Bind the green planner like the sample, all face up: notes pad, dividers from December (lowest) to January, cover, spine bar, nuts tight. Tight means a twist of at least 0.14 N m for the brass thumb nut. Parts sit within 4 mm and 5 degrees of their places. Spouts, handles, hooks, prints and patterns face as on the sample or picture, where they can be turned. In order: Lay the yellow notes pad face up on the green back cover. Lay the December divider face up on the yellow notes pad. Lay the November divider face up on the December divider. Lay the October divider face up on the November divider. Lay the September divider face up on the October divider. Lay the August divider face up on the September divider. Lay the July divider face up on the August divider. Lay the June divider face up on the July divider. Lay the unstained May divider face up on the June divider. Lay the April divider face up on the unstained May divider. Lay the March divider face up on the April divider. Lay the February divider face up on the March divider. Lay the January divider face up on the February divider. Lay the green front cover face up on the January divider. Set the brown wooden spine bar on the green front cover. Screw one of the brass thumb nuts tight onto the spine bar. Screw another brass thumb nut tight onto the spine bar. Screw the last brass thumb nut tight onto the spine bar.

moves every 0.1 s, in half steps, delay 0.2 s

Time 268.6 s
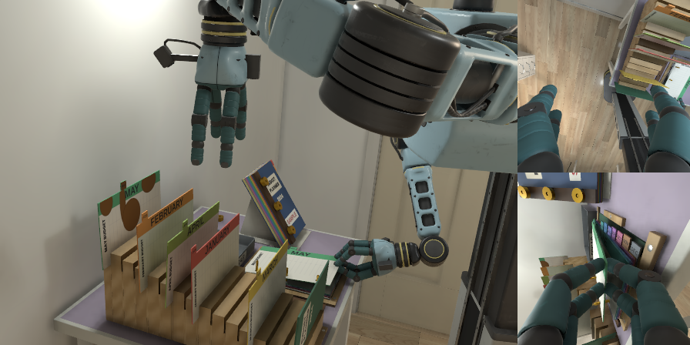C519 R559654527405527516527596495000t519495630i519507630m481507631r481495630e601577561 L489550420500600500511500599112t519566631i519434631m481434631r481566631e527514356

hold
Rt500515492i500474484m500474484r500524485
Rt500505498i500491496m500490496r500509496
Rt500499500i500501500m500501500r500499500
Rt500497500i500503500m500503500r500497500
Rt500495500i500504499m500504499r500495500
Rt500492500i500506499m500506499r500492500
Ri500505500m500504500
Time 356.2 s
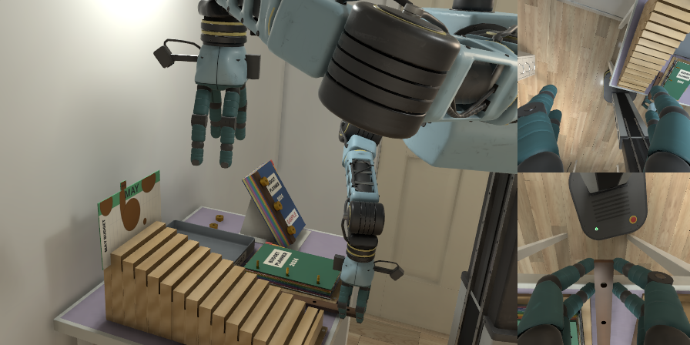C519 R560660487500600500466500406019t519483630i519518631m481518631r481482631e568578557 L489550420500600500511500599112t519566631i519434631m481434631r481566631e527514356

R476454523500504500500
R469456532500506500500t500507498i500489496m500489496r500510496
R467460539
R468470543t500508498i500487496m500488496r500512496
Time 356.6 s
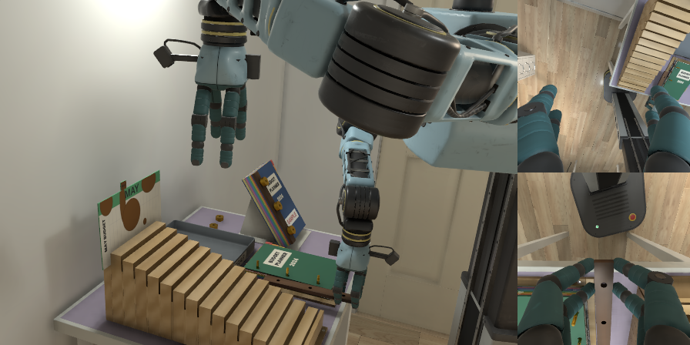C519 R556652489500600500465500406020t519483630i519518631m481518631r481482631e567575561 L489550420500600500511500599112t519566631i519434631m481434631r481566631e527514356

R471480544500502500500t500506498i500490497m500490497r500509497
R473488545
R476492546e496468531
R478494546
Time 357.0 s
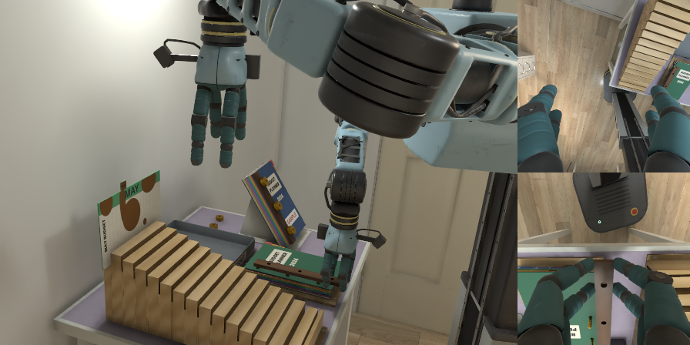C519 R551647497500600500463500407020t519483631i519518631m481518631r481482630e567570567 L489550420500600500511500599112t519566631i519434631m481434631r481566631e527514356

R480496541
R485496531
R492498520
R497498510503500501500
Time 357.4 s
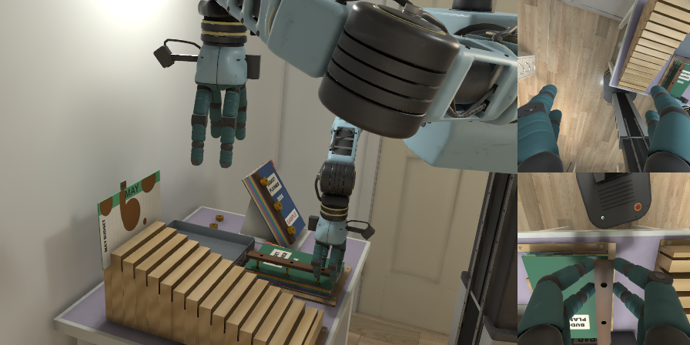C519 R546646504500600499463500407020t519483631i519518631m481518631r481482630e567564572 L489550420500600500511500599112t519566631i519434631m481434631r481566631e527514356

hold
hold
hold
R502504499
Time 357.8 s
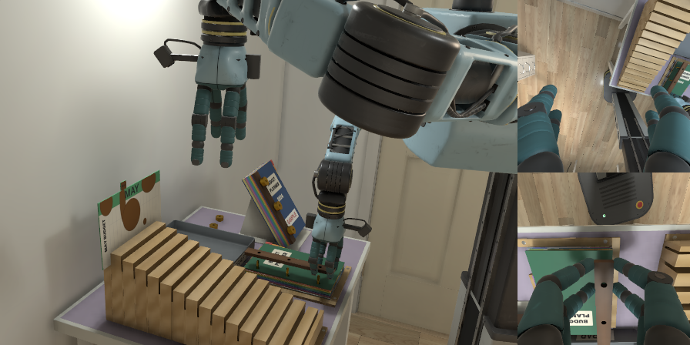C519 R546646506500600500463500407020t519483631i519518631m481518631r481482630e567563574 L489550420500600500511500599112t519566631i519434631m481434631r481566631e527514356

R500506500
R500512500500498500500
R499514498
R501516497
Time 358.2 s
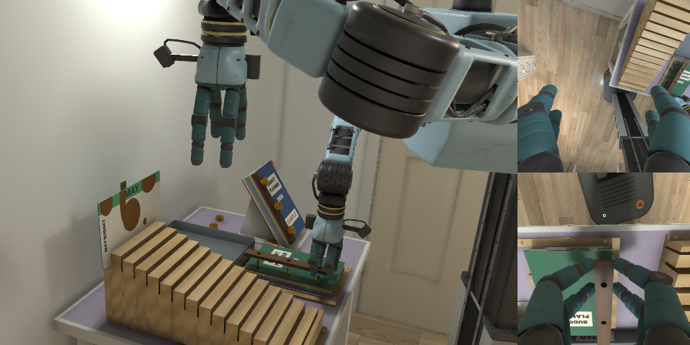C519 R545647506500600501463501407020t519483631i519518631m481518631r481482630e567563573 L489550420500600500511500599112t519566631i519434631m481434631r481566631e527514356

R502516499
R502516499
R502516499
R502516499
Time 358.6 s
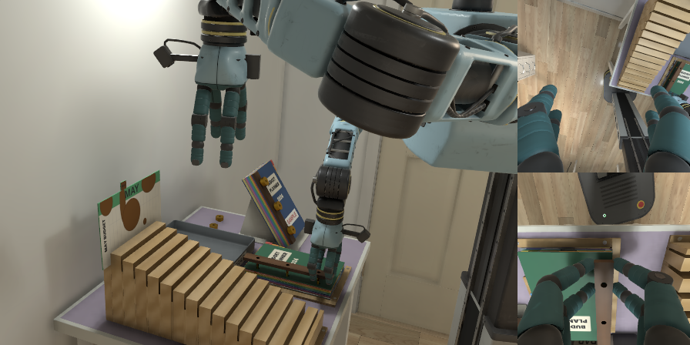C519 R545650506500600501464501407020t519483631i519518631m481518631r481482630e567565572 L489550420500600500511500599112t519566631i519434631m481434631r481566631e527514356

R503518501
R503516501
R501512502
R502506499
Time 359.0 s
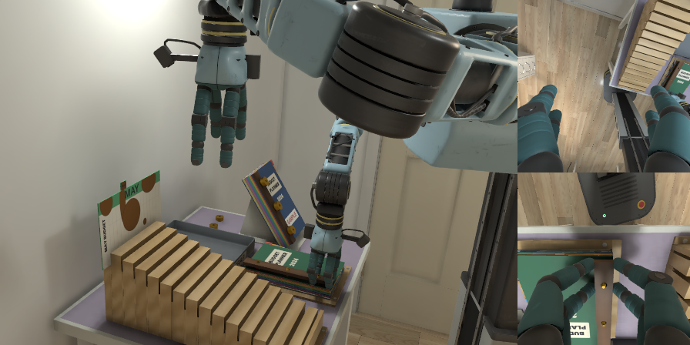C519 R545653506500600501464501407020t519483631i519518631m481518631r481482630e567566571 L489550420500600500511500599112t519566631i519434631m481434631r481566631e527514356

Ri500488496m500489496r500510497
Rt500507498i500487495m500487495r500511496
R500504500498500501500t500508497i500485494m500485494r500513495
Ri500484494r500514495
hold
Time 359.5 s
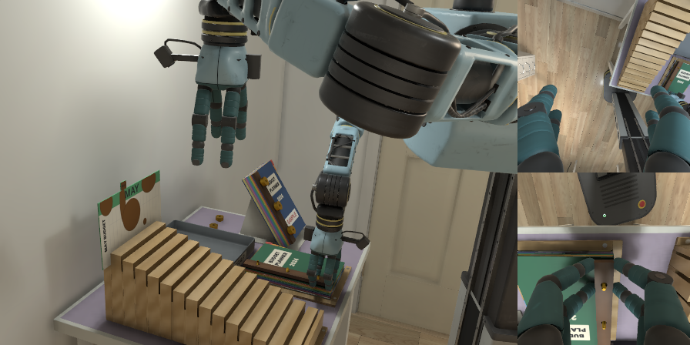C519 R545654506500600501464501407019t519483630i519518631m481518631r481482630e567566571 L489550420500600500511500599112t519566631i519434631m481434631r481566631e527514356

R503500501500500500500
hold
hold
hold
hold
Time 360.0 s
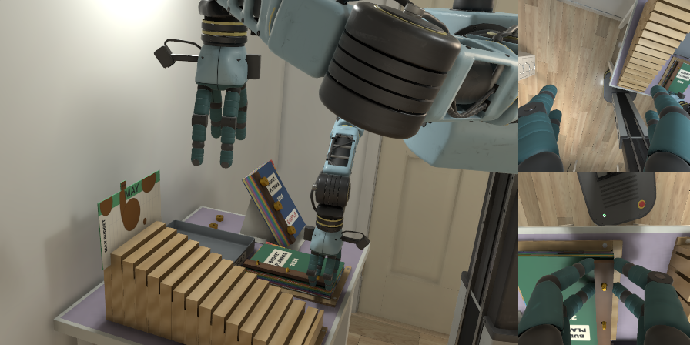C519 R545654506500600501464501407019t519483630i519518631m481518631r481483630e567566571 L489550420500600500511500599112t519566631i519434631m481434631r481566631e527514356

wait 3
Rt500508498i500485495r500513496
Rt500504499i500493498m500493498r500506498
Rt500499500i500501500m500501500r500499500
Rt500498500i500503500m500503500r500498500
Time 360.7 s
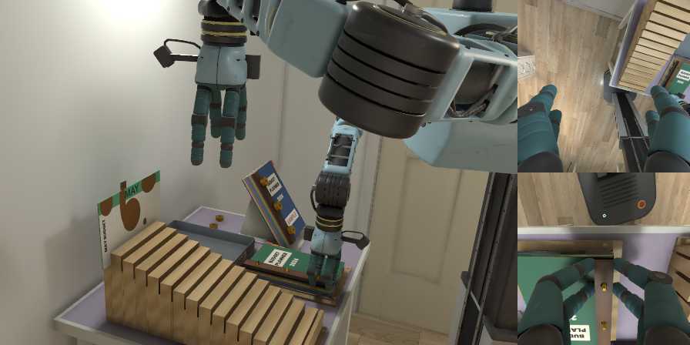C519 R545654506500600501464501407019t519483630i519518631m481518631r481482630e567566571 L489550420500600500511500599112t519566631i519434631m481434631r481566631e527514356

Rt500496500i500504500m500504500r500496500
hold
hold
hold
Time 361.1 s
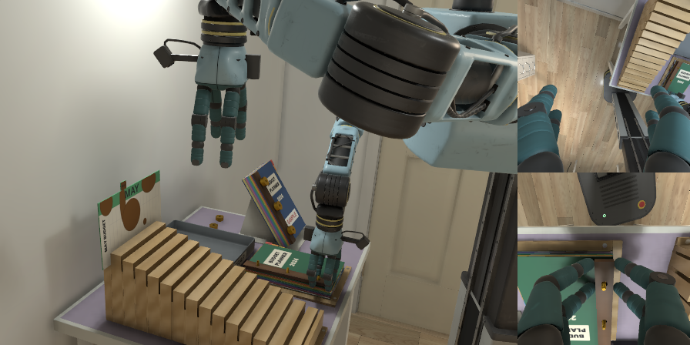C519 R545654506500600501464501407025t519480630i519521631m481521631r481480630e567566571 L489550420500600500511500599112t519566631i519434631m481434631r481566631e527514356

Rr500498500
R502498499t500499500
R500494500
R500484500
R501470502t500499500i500501500m500501500
R504452505t500499501r500499501
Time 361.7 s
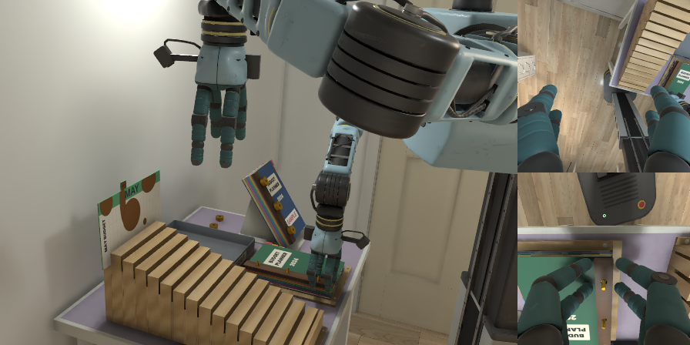C519 R545653506500600501464501407029t519478630i519522631m481522631r481477630e567566571 L489550420500600500511500599112t519566631i519434631m481434631r481566631e527514356

R506436513t500499501
R510428518t500499501i500501500m500501500
R512426523t500499500
R512436521
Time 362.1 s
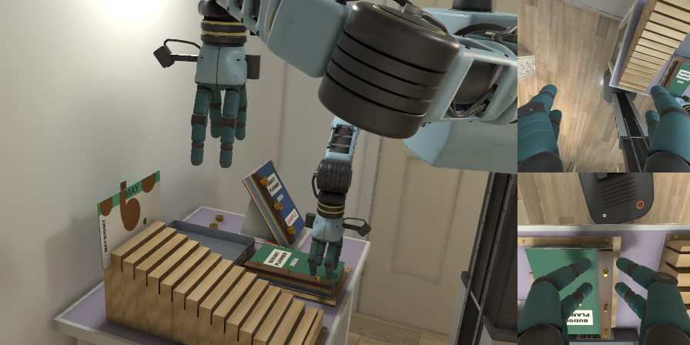C519 R546645507500600500464500407031t519477631i519523631m481523631r481476631e567563574 L489550420500600500511500599112t519566631i519434631m481434631r481566631e527514356

R508452518500500500500
R506472511
R504486505
hold
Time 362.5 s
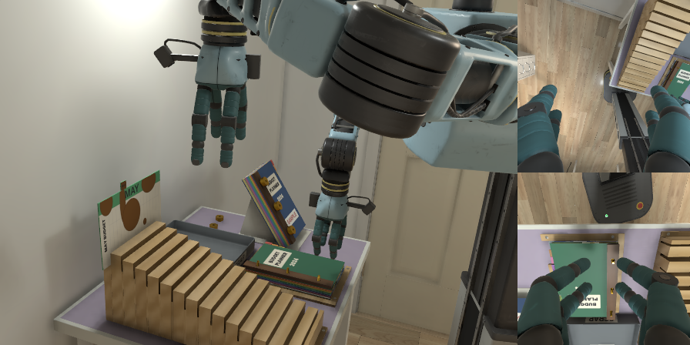C519 R547634510500600500464500407032t519476631i519524631m481524631r481476631e570557579 L489550420500600500511500599112t519566631i519434631m481434631r481566631e527514356

hold
hold
B500499501
B502496509
B505490522
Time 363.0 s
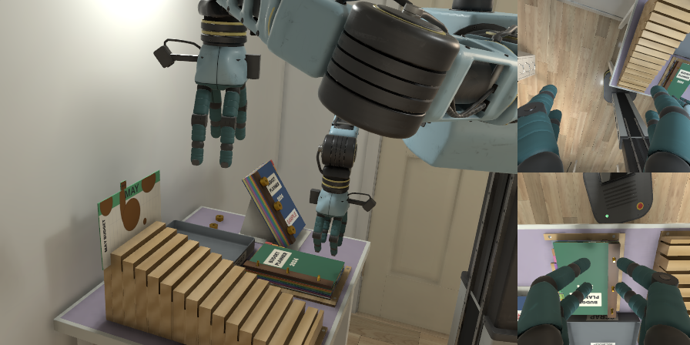C519 R547633511500600500464500407032t519476631i519524631m481524631r481476631e570556580 L489550420500600500511500599112t519566631i519434631m481434631r481566631e527514356

B508483537
B511476550
B514472561
B516468569
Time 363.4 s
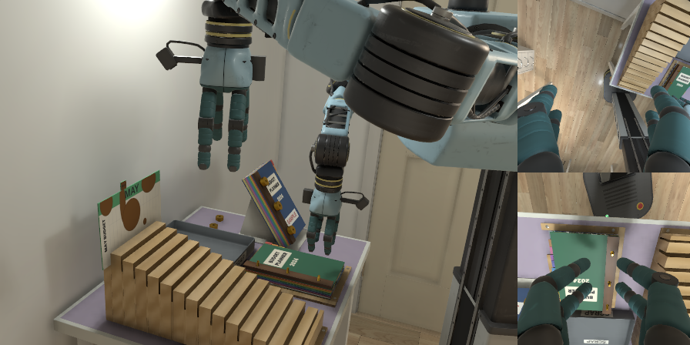C519 R542633511500600501471501404032t519476631i519524631m481524631r481476631e562556582 L491550416500600500503500600112t519566631i519434631m481434631r481566631e532514356

B517467573
B518466574
B517468572
B515470567
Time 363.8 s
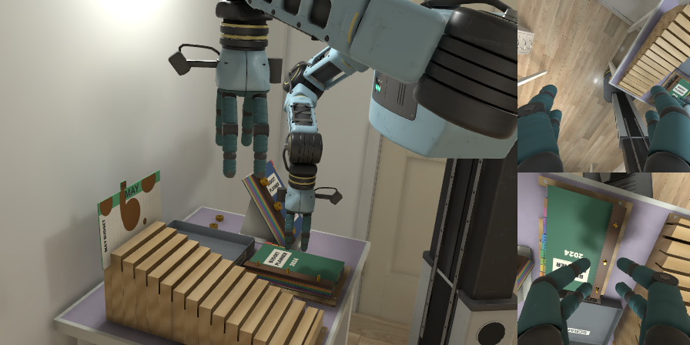C519 R527633514500600500491500400032t519476631i519524631m481524631r481476631e534556586 L496550410500600500483500599112t519566631i519434631m481434631r481566631e548514359

B513474558
B511478546
B507485533
B504492518
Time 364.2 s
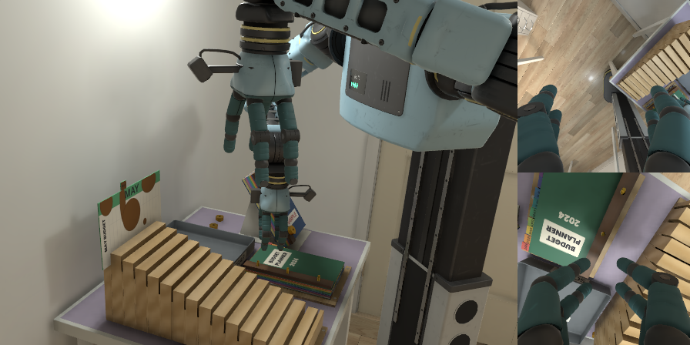C519 R513633512500600500510500401032t519476631i519524631m481524631r481476631e505556584 L502550405500600500465500594112t519566631i519434631m481434631r481566631e564514364

hold
hold
hold
hold
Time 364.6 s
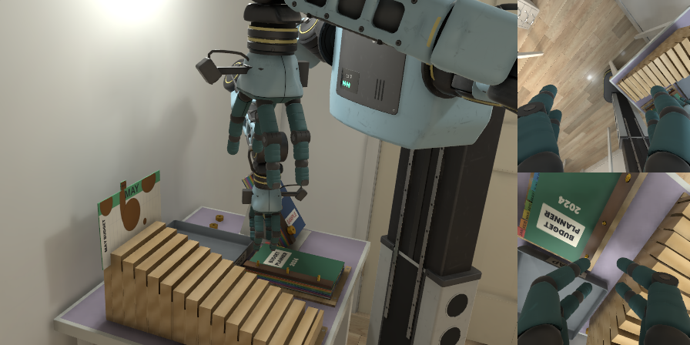C519 R510633511500600500515500401032t519476631i519524631m481524631r481476631e496556583 L504550404500600500460500592112t519566631i519434631m481434631r481566631e569514367

hold
hold
R501504502 L501504502
R503514501e500514500 L503514501e498514501
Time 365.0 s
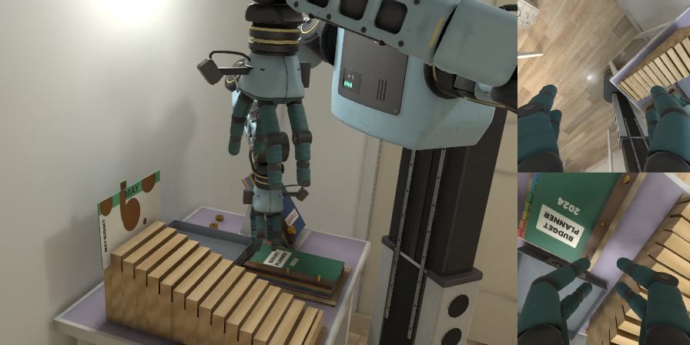C519 R510633511500600500515500401032t519476631i519524631m481524631r481476631e496556583 L504550403500600500461500592112t519566631i519434631m481434631r481566631e569514367

R504526501e500526500 L504524501e498526501
R503528501e500532500 L504528501e498532501
hold
hold
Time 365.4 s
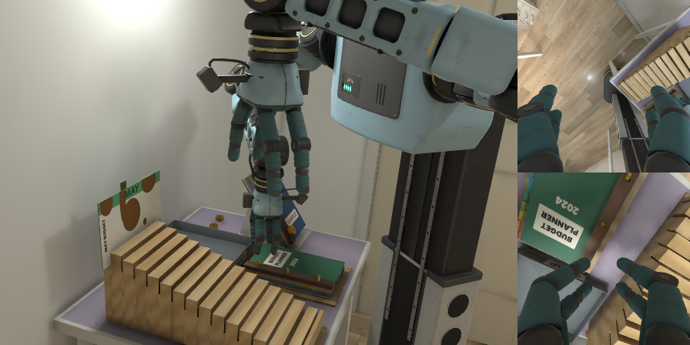C519 R510636511500600500515500401032t519476631i519524631m481524631r481476631e496558583 L504553403500600500461500592112t519566631i519434631m481434631r481566631e569516367

hold
hold
R494500506501506502500t500501500i500499500m500499500r500502500
R481498513501514502500m500500501r500501500
R457496528499528504500m500500501r500499500
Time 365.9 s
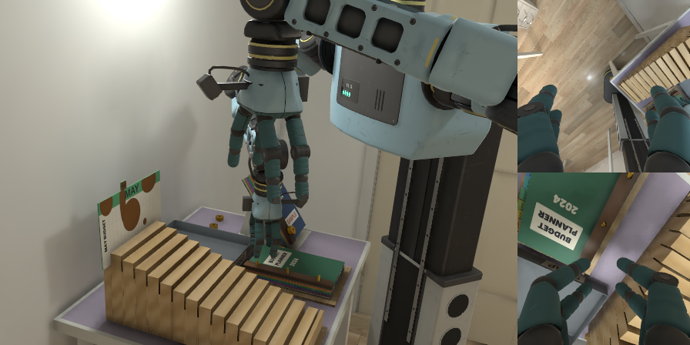C519 R510638511500600500515500401032t519476631i519524631m481524631r481476631e496560583 L504555403500600500461500592112t519566631i519434631m481434631r481566631e569518367

R435492539501540508500m500501500r500499500
R416490557500554511500m500500499
R407490568500564513500
R409490580503572514500
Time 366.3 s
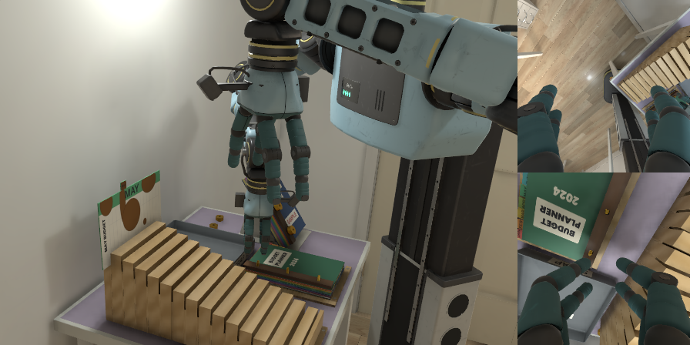C519 R504637515498600501501501400030t519477631i519523631m481524632r481476631e497557586 L504555403500600500461500592112t519566631i519434631m481434631r481566631e569518367

R420492591505576515500i500501500
R432494602507580514500
R441498611509582514500
R445498616511584513500
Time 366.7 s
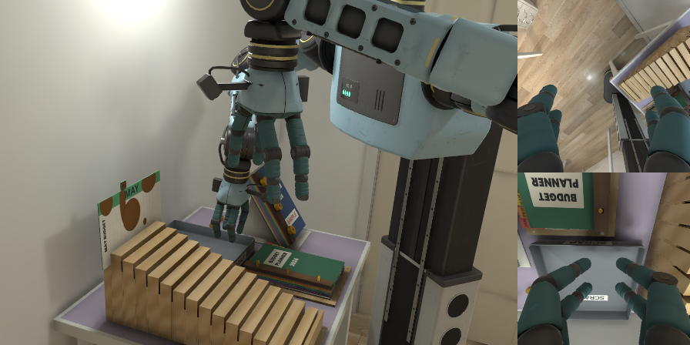C519 R488635528491600504461501408030t519477631i519523631m481524631r481476631e500547594 L504555403500600500461500592112t519566631i519434631m481434631r481566631e569518367

R450500617512584511500
R455502619514584510500
R463504619513582508500
R479510622515578506500
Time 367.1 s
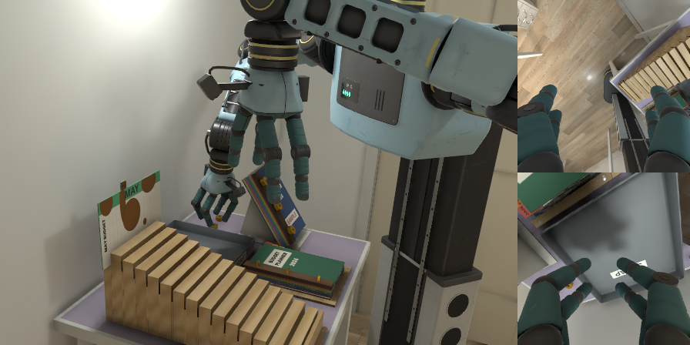C519 R478635547489598515422501438031t519477631i519524631m481524631r481476631e504538599 L504555403500600500461500592112t519566631i519434631m481434631r481566631e569518367

R493516621514574504500
R507524618513570502500
R516530613513564502500
R521540597511552500500
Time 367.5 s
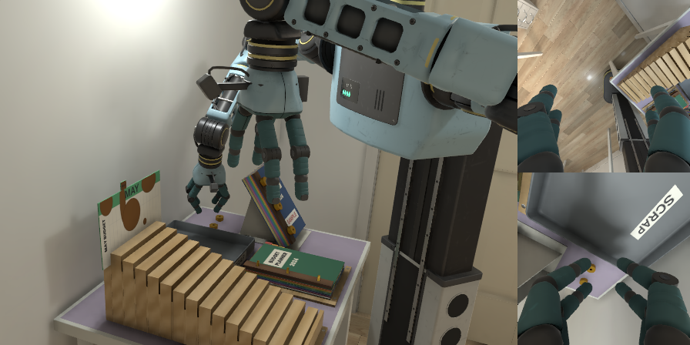C519 R473637568496596527402501481031t519477631i519524631m481524631r481476631e506533602 L504555403500600500461500592112t519566631i519434631m481434631r481566631e569518367

R518548576509538501500
R513554550504522501500
R508552529503510501500
R505542513
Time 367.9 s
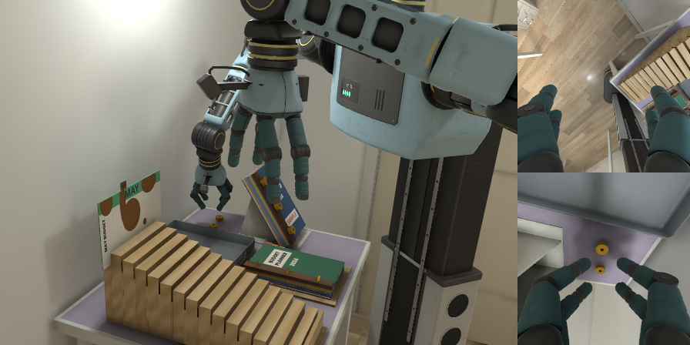C519 R476644586505594533401501515031t519477631i519524631m481524631r481476631e507533602 L504555404500600500461500592112t519566631i519434631m481434631r481566631e569518367

R505530507
hold
hold
R502500499
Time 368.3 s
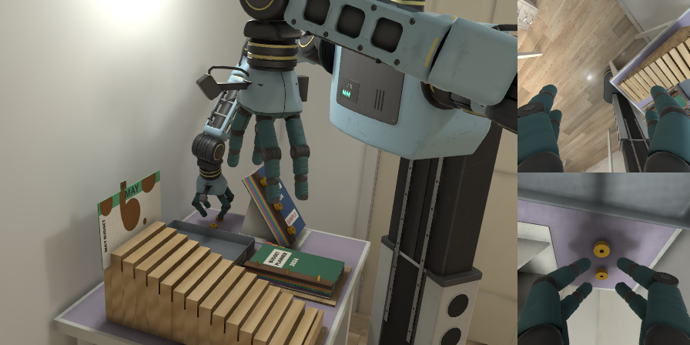C519 R476652590507594533402500519031t519477631i519524631m481524631r481476631e506537601 L504555404500600500461500592112t519566631i519434631m481434631r481566631e569518367

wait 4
R501498497
hold
hold
R504498499
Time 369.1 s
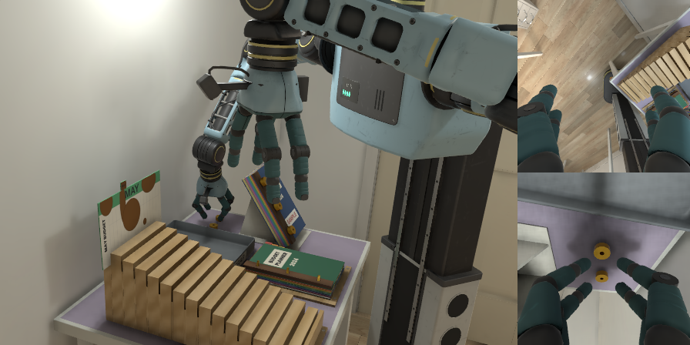C519 R476653590506594533402500519031t519477631i519524631m481524631r481476631e506538601 L504555404500600500461500592112t519566631i519434631m481434631r481566631e569518367

hold
hold
R504504501
R505510502
R508518504
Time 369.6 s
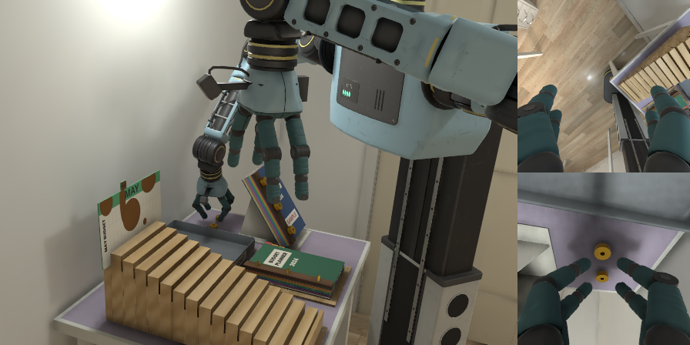C519 R477652590506594533402500519031t519477631i519524631m481524631r481476631e506538601 L504555404500600500461500592112t519566631i519434631m481434631r481566631e569518367

R508524504
R508526504
R506524504
R503520503
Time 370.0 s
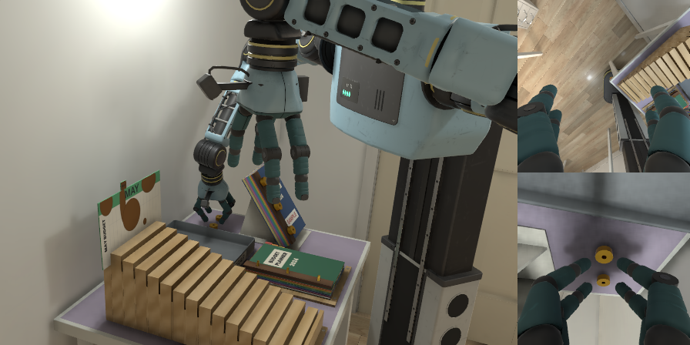C519 R477656591507594533402500519031t519477631i519524631m481524631r481476631e506540600 L504555404500600500461500592112t519566631i519434631m481434631r481566631e569518367

R503516501
hold
hold
hold
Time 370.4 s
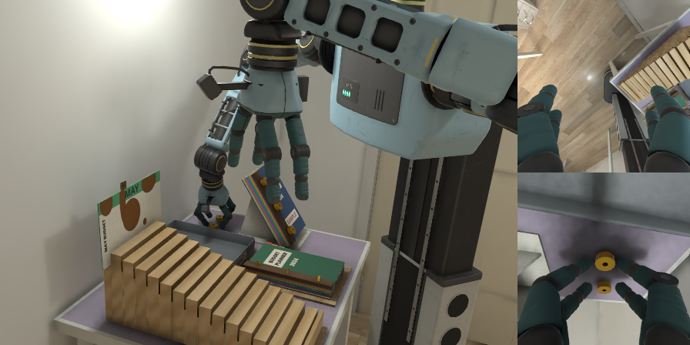C519 R478659591507594533402500519031t519477631i519524631m481524631r481476631e505543599 L504555404500600500461500592112t519566631i519434631m481434631r481566631e569518367

hold
Rt500505500i500495500m500496500r500505500
hold
Rt500505500r500505500
Rt500504500i500495500m500496500r500505500
Rt500501500m500496500
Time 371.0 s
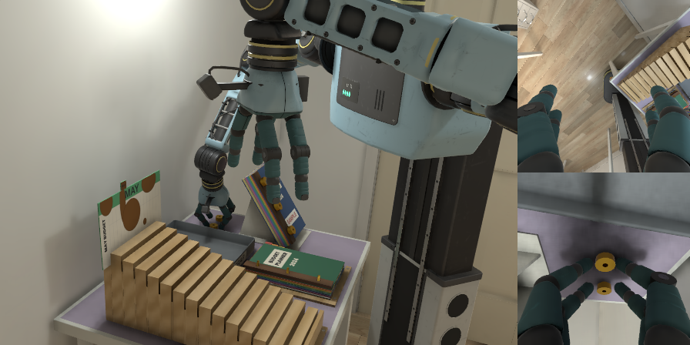C519 R478660591506594533402500519025t519480631i519521631m481521631r481479631e505543599 L504555404500600500461500592112t519566631i519434631m481434631r481566631e569518367

Ri500501500
Rt500503499i500495499r500504499
Rt500507498i500491497m500494498r500507497
R502498499m500495498
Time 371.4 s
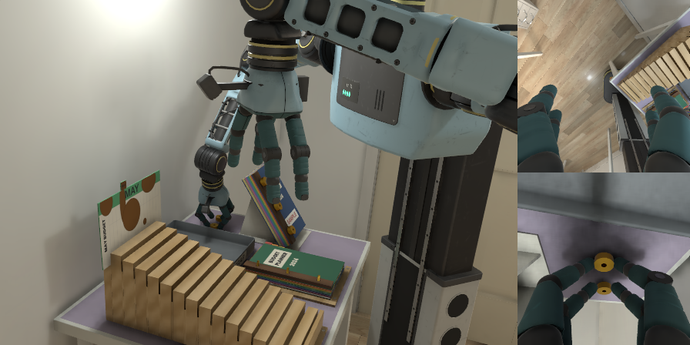C519 R478660591506594533402500519022t519482631i519519631m481517631r481484631e505543599 L504555404500600500461500592112t519566631i519434631m481434631r481566631e569518367

R502494499t500507498i500491497m500495498r500505498
R501484497
R501472496t500506498
R502456493
